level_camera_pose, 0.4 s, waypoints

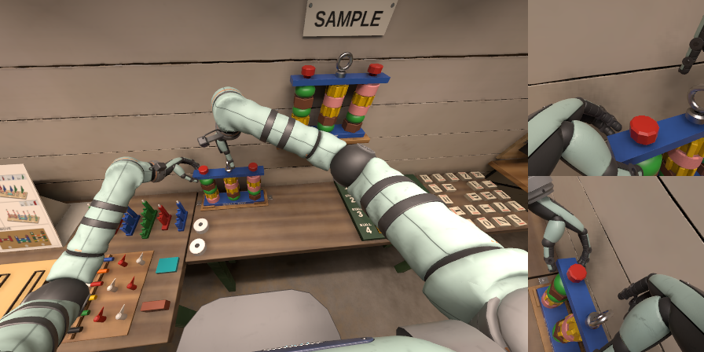R -117 371 416, 8 99 -11, -50 14 85, 60, tips 13 -10 103, 13 89 104, 5 36 63. L -236 455 424, 69 72 7, 10 0 -100, 46, tips 13 -10 105, 18 -69 105, 4 -69 105. Base. Head -6 46. Camera 634, 0 74 67, 100 0 0
R471593354508599489450514585060t500500500i500500500m500500500 L441614356569572507510500400046t500500500i500500500m500500500 B500500500 E500500

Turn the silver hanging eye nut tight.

R472600350507599488450514585060t501500500m500500499 L441614356569572507510500400032t500493500i500508500m500509500
